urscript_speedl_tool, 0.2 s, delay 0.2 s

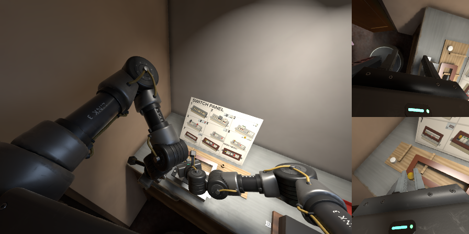R 43 691 370, -20 61 77, 97 0 25, 18. L -120 610 245, -31 94 18, 50 0 87, 64. Base. Camera 794, 0 70 71, 100 0 0

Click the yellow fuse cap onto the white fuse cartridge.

speedl(in_tool([-0.039, -0.101, -0.014, 0.33, 0.00, -0.27]), a=5) # right
rq_move(254) # right
speedl(in_tool([0.000, 0.000, 0.000, 0.00, 0.00, 0.00]), a=5) # left
rq_move(107) # left
set_base([0.000, 0.000, 0.00])
